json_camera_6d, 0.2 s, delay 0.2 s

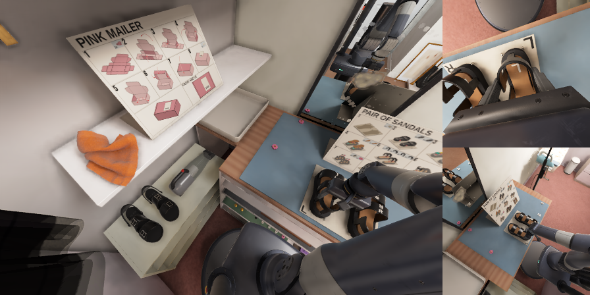R 437 214 588, 0 59 81, -82 -46 34, 67. Base. Camera 707, 0 -59 -81
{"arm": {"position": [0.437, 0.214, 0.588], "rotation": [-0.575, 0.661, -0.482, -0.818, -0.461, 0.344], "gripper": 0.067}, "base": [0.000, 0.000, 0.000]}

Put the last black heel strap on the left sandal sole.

{"arm": {"position": [0.437, 0.221, 0.596], "rotation": [-0.576, 0.660, -0.482, -0.818, -0.462, 0.344], "gripper": 0.057}, "base": [0.000, 0.000, 0.000]}
